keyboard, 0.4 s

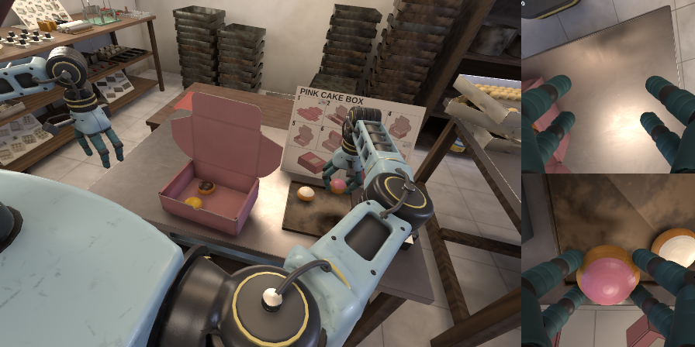R 278 515 557, 0 100 0, -98 0 22, 39, tips 19 -28 131, 19 28 131, -19 27 131, -19 -28 131. L -380 427 531, 0 100 0, -83 0 56, 62, tips 18 39 131, 19 -39 131, -19 -39 131, -19 39 131. Base. Camera 1447, 5 66 75, 100 -8 0

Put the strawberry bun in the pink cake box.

R> a69 r24 s29 i1 e2 l1 x1 ring 0 1 0
